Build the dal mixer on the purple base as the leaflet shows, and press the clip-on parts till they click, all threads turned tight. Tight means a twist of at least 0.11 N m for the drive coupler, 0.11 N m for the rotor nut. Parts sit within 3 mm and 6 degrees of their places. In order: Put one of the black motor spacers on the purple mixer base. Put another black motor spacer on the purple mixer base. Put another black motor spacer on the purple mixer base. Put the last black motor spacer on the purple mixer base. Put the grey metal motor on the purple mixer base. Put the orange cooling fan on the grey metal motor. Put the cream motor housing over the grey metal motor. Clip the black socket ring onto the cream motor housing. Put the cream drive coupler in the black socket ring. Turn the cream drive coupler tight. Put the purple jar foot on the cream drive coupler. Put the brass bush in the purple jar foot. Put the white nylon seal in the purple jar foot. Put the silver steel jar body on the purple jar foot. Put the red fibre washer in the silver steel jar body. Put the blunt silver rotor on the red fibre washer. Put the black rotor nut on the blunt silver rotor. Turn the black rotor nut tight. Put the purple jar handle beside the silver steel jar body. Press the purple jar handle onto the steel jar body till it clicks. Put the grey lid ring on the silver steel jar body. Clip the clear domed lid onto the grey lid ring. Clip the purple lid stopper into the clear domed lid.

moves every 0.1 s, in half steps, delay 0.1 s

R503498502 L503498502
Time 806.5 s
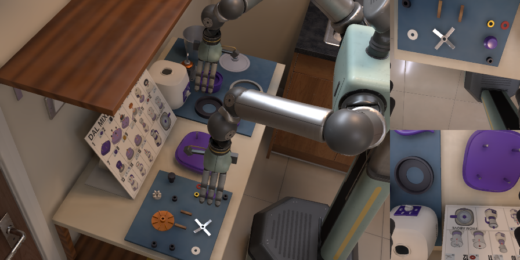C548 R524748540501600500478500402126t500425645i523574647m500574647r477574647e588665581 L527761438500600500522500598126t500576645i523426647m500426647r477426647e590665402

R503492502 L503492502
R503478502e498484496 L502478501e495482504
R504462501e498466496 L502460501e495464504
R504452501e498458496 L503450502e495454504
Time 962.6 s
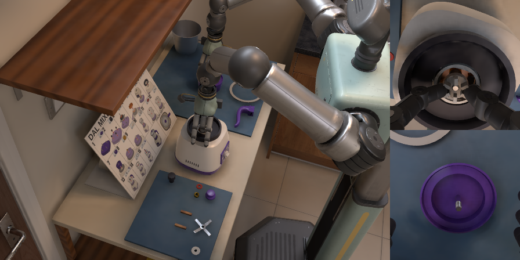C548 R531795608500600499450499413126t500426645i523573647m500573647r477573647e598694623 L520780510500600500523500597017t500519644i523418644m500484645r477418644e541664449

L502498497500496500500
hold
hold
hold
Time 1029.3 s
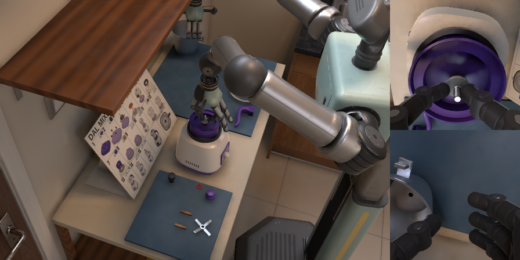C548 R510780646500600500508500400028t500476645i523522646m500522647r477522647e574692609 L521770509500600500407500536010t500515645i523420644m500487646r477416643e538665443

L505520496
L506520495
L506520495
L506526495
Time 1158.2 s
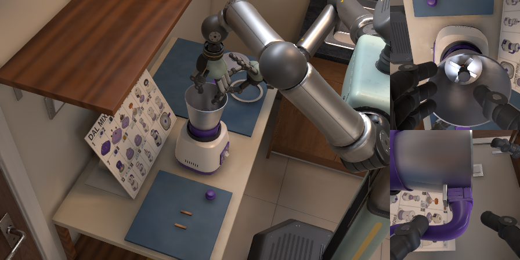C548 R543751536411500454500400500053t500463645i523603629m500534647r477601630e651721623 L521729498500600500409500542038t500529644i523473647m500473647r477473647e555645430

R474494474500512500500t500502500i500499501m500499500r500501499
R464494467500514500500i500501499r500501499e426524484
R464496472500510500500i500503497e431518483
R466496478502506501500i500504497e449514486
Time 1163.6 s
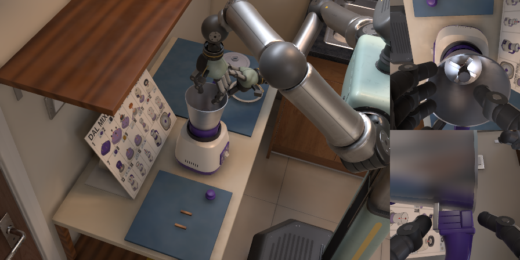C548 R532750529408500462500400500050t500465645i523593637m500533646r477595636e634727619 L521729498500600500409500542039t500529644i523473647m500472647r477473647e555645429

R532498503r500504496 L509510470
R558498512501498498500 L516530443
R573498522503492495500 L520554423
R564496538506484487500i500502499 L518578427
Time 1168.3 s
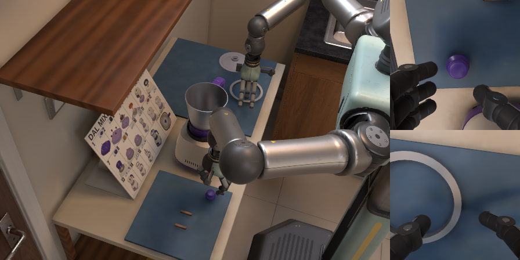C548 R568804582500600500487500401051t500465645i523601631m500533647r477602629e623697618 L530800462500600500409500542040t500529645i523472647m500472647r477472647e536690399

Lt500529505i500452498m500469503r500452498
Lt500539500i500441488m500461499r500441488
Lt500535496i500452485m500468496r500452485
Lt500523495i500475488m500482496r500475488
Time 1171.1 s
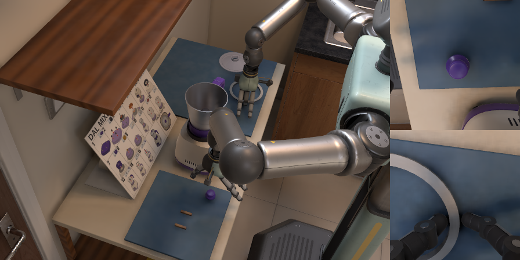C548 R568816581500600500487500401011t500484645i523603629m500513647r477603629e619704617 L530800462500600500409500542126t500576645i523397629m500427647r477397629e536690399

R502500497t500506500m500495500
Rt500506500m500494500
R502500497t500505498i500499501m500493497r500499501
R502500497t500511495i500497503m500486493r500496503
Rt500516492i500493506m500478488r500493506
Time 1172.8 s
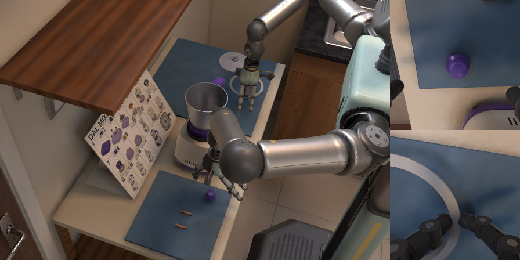C548 R566801577499600500493500400004t500488645i523583644m500510647r477586642e620697616 L530800462500600500409500542104t500563645i523397629m500441647r477397629e536690399

R474390433501476498500e459430468 Lt500493500m500511500
R474388430501474498500e457416457 Lt500494500m500511500
R475388431500474500500e465412453 Lt500493500m500511500
R477388432498474499500e473410449 Lt500493500m500504500
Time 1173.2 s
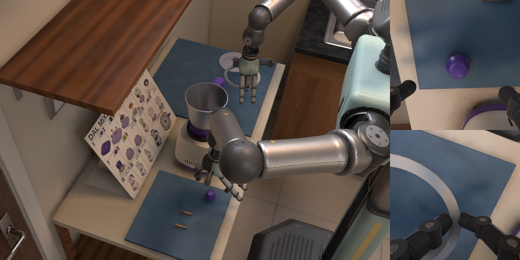C548 R561780564499600500510501400004t500488645i523583644m500510647r477586642e614684611 L530801462500600500409500542086t500556645i523397629m500452647r477397629e536690399

R477390432498474499500e476410441 Lt500492500m500505500
R474388433500476500500e482408436 Lt500491500
R476390434500476500500e487420435 Lt500494500m500501500
R475388431500474500500e494416425 Lt500494499i500501501m500514498r500501501
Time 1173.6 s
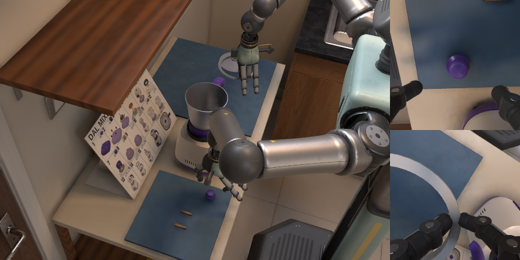C548 R556756550500600500528500404004t500488645i523583644m500510647r477586642e610664599 L530800462500600500409500542072t500548646i523397629m500458647r477397629e536690399

R472406419498470499500e485428418 Lt500502500i500500499m500501500r500500499
R465432404498464499500e465452411 Lt500500499
R457460388500456500500e448472404 Lt500499500i500499499m500496501r500499499
R454484379500454500500e441486397 Lt500496500m500497500
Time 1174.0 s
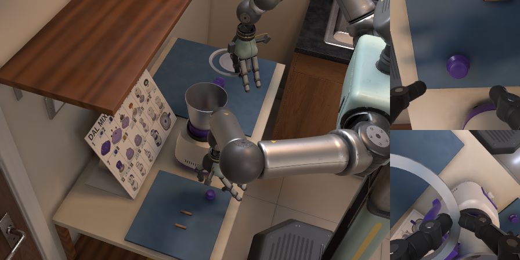C548 R547737528500600500555500417004t500488645i523583644m500510647r477586642e603647576 L530800462500600500409500542068t500546645i523401632m500460647r477400632e536690399

R455496380500454500500 Li500497498m500499500r500497498
R459500385499454502500 Li500497497r500497497
R469498409499464502500 Li500498498r500498498
R480498439499476502500
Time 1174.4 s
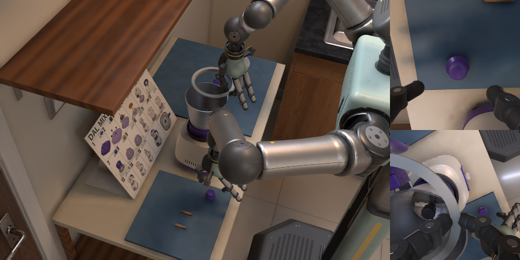C548 R538737504501600501579500438004t500488645i523583644m500510647r477586642e593647555 L529801461500600500409500542066t500543645i523398630m500459647r477398629e536690399

R491498471499488502500
R499498492
hold
hold
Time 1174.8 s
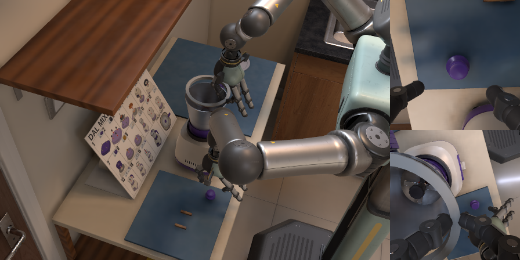C548 R536737500500600500582500443004t500488645i523583644m500510647r477586642e592647551 L530800462500600500409500542066t500543645i523397629m500459647r477397629e536690399

hold
hold
hold
R507498505
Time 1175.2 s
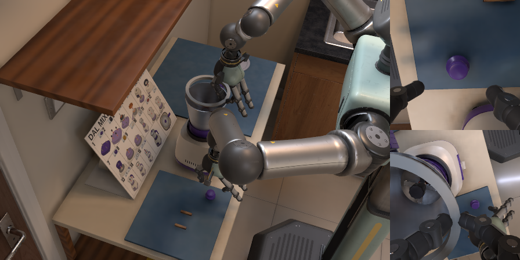C548 R536737500500600500582500443004t500488645i523583644m500510647r477586642e592647551 L530801462500600500409500542066t500543645i523397629m500459647r477397629e536690399

hold
hold
hold
R503500502500498500500
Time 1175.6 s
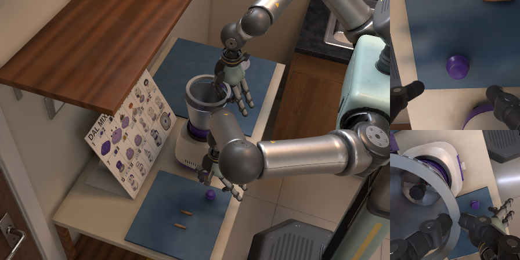C548 R536737500500600500582500443004t500488645i523583644m500510647r477586642e592647551 L530800462500600500409500542066t500543645i523397629m500459647r477397629e536690399

R503502502
R502506504498500499500
R500508503500502497500
R500510503
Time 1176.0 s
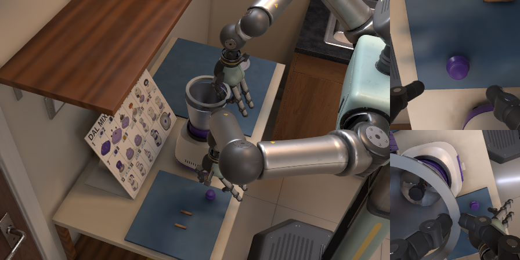C548 R536738500501600500582499443004t500488645i523583644m500510647r477586642e591648552 L530800462500600500409500542066t500543645i523397629m500459647r477397629e536690399

R500510503500500497500
R502510504
R502510504
R503510502500500500500
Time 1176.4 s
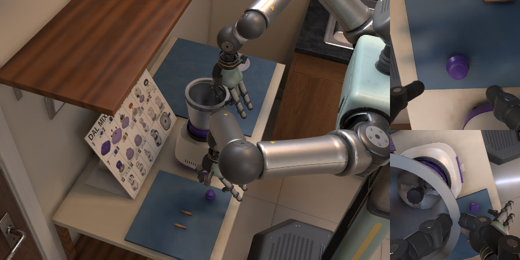C548 R536741501503600500582497443004t500488645i523583644m500510647r477586642e590649551 L530801462500600500409500542066t500543645i523397629m500459647r477397629e536690399

R503510502
R503510502
R503510502
R504510501
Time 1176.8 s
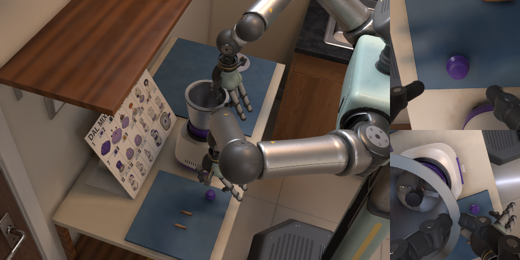C548 R536743501503600500582497443004t500488645i523583644m500510647r477587642e589651552 L530801462500600500409500542066t500543645i523397629m500459647r477397629e536690399

R504508501
hold
R503498502
hold
hold
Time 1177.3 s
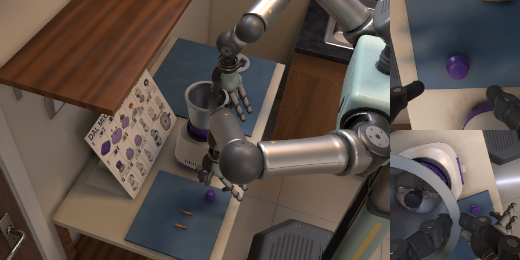C548 R536744501503600500582497443004t500488645i523583644m500510647r477587642e588651552 L530800462500600500409500542066t500543645i523397629m500459647r477397629e536690399

hold
Rt500514494
hold
Rt500507497i500503498m500488495r500501499
Rt500501500i500501500m500499500r500501500
Rt500499500m500501500
Rr500501499
Rt500499499m500500499
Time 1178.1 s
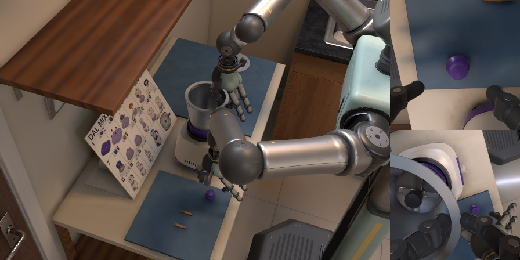C548 R536744501503600500582497443008t500486645i523583644m500512647r477586642e589651552 L530801462500600500409500542066t500543645i523397629m500459647r477397629e536690399

Rm500501499
Rt500495500i500505497m500505500r500504498
Rt500490500i500511493m500509500r500510493
Rt500492500i500509494r500511492
Rt500496500i500511492m500504500r500509493
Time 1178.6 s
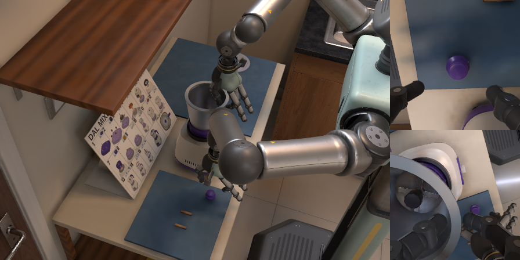C548 R536744501503600500582497443022t500479645i523591639m500519647r477594636e588651552 L530801462500600500409500542066t500543645i523397629m500459647r477397629e536690399

Ri500506495r500508494
hold
R504490501i500504497r500503497
R504478501r500502498
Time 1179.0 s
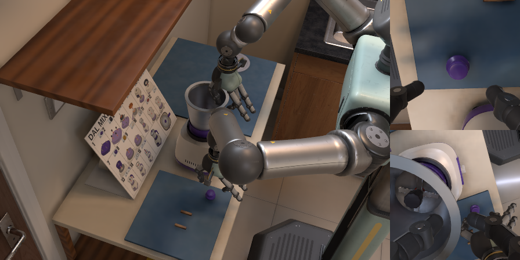C548 R536744501503600500582497443024t500478645i523594636m500520647r477600631e589651552 L530801462500600500409500542066t500543645i523397629m500459647r477397629e536690399

R504458508500502500500i500506495r500503497
R507436525500506500500
R514446556500516500500i500504496
R520488596500528500500
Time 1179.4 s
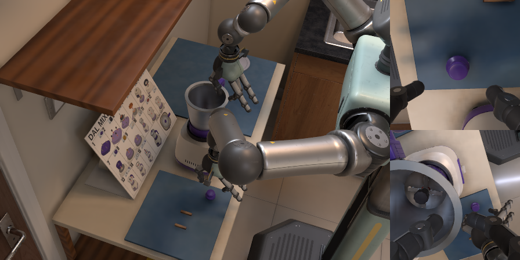C548 R537733506503600500579497438024t500478645i523598633m500520647r477600632e594646555 L530800461500600500409500542066t500543645i523397629m500459647r477397629e536690399

R522520624500534500500
R522532631500536500500i500507494e530516592
R523538629502536501500i500507494
R525544621503534500500i500504496
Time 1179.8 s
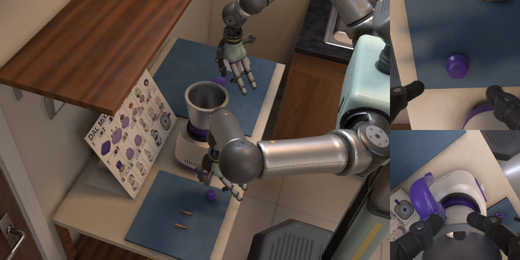C548 R541739534502600499559498420024t500478645i523601630m500520647r477600632e601650576 L529801462500600500409500542066t500543645i523397629m500459647r477397629e536690399

R525552616503534500500
R524558618503534500500e529538572
R523558617502534501500e532536565
R523560617502534501500e532540562
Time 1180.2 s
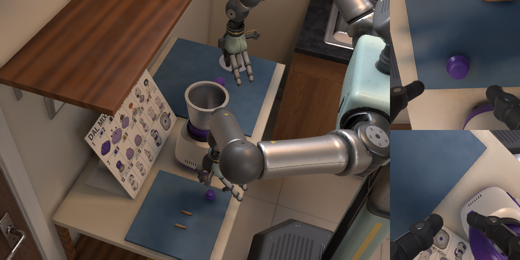C548 R545752559502600499537499407024t500478645i523602629m500520647r477600632e608657593 L530800462500600500409500542066t500543645i523397629m500459647r477397629e536690399

R523558617502532501500e531542556
R523560619502532501500e532544552
R523560617502534501500e531544546
R522558614502534501500e530558548
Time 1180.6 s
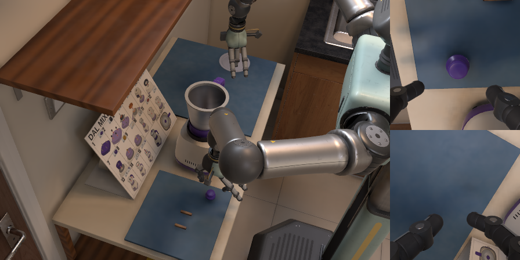C548 R549763581502600499516499401024t500478645i523602629m500520647r477600632e614664602 L530801462500600500409500542066t500543645i523397629m500459647r477397629e536690399

R524558615502534501500e526562546
R524558615502532501500e523554536
R522558614502532501500e521558532
R523558612502534501500e516558526
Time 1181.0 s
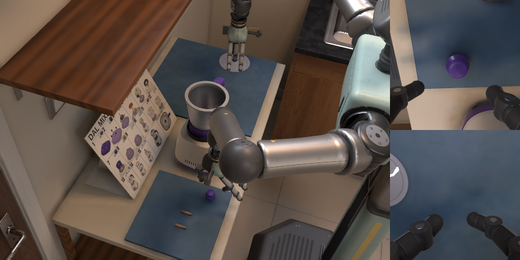C548 R553776606501600499491499400024t500478645i523602629m500520647r477600632e622676612 L530800462500600500409500542066t500543645i523397629m500459647r477397629e536690399

R522556611502534501500e511556520
R522556614502532501500e502554514
R522556611502532501500e496554509
R521554605502532501500e485556504
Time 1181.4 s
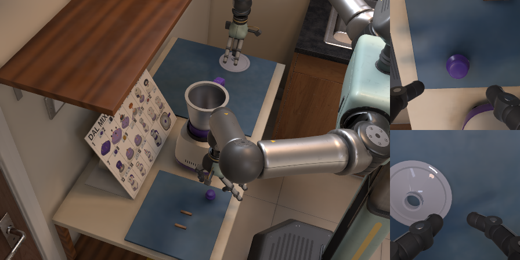C548 R558791634501600499464499407024t500478645i523602629m500520647r477600632e625691618 L530800462500600500409500542066t500543645i523397629m500459647r477397629e536690399

R519544587502526501500
R513528558502518501500
R507514532502510501500
hold
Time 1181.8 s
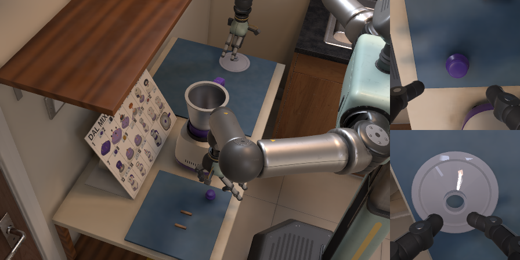C548 R561798649500600499451499413024t500478645i523602629m500520647r477600632e623697618 L530800462500600500409500542066t500543645i523397629m500459647r477397629e536690399

hold
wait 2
R501498498
Rt500498500m500502500
R502498497501502498500t500495500m500505500
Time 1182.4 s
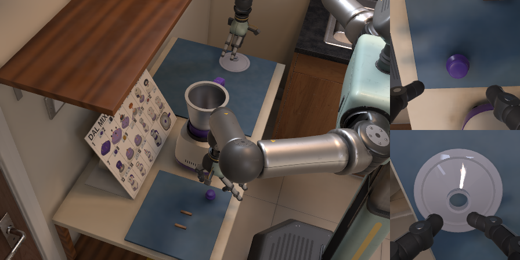C548 R561798649500600499450499413024t500478645i523602629m500520647r477600632e623698618 L530800462500600500409500542066t500543645i523397629m500459647r477397629e536690399

Rt500491500m500508500
R502496497502502501500t500491500m500508500
R502498497m500506500
R501504496500502500500
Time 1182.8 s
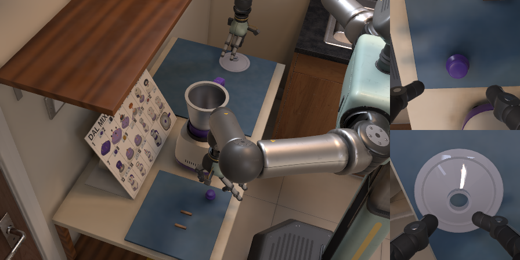C548 R561799649500600500449500414040t500470645i523602629m500528647r477600632e623698618 L530800462500600500409500542066t500543645i523397629m500459647r477397629e536690399

R501516496
R497532493500498500500e485528497
R499544492e486538495
R499544494502498501500e486530495
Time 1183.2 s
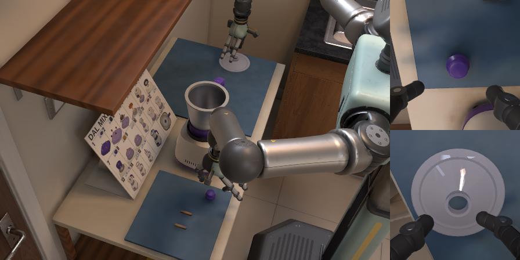C548 R560802649500600500449500414045t500468645i523602629m500530647r477600632e622701618 L530800462500600500409500542066t500543645i523397629m500459647r477397629e536690399

R501536496502498501500
R501520496
R502510497
hold
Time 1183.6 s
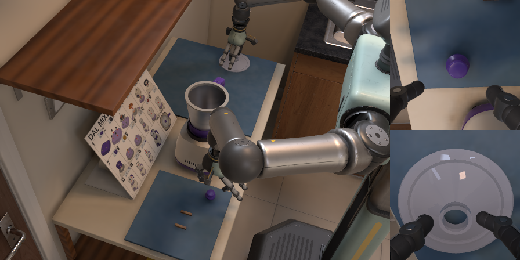C548 R560811648500600500450500413045t500468645i523602629m500530647r477600632e620706617 L530800462500600500409500542066t500543645i523397629m500459647r477397629e536690399

hold
hold
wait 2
R499496494
hold
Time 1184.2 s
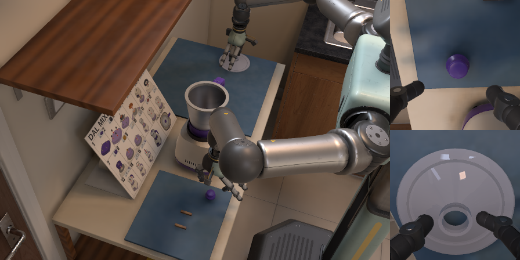C548 R560811648500600500450500413045t500468645i523602629m500530647r477600632e620706617 L530800462500600500409500542066t500543645i523397629m500459647r477397629e536690399

R501496496
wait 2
Rt500504500m500496500r500503497 Lt500497500m500503500
Rt500505500m500495500 Lt500495500m500505500
Rt500505500m500495500
